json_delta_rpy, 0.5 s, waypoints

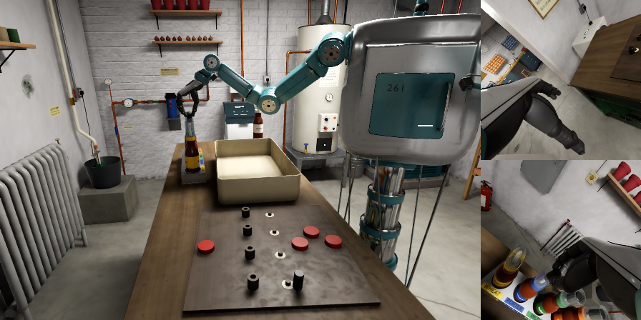R 117 -778 261, 4 0 -100, 52 -86 2, 12, tips 14 30 124, 23 58 126, 6 56 125. L 436 129 260, 0 0 -100, -100 0 0, 96, tips 15 12 123, 21 -106 124, 4 -106 125. Base. Camera 1066 -166 453, -87 -35 -34, -37 93 -1

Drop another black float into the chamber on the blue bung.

{"right": {"position": {"x": 0.1, "y": -0.1, "z": -3.1}, "grip": 0.13, "thumb": {"thumb_x": 0.0, "thumb_y": -1.1, "thumb_z": 0.0}, "index": {"index_x": 0.2, "index_y": 1.1, "index_z": 0.0}, "middle": {"middle_x": 0.0, "middle_y": 1.2, "middle_z": 0.1}}, "left": {"position": {"x": 0.1, "y": 0.0, "z": 0.1}}, "base": {"forward": 0.0, "left": 0.1, "turn_left": 0.0}}
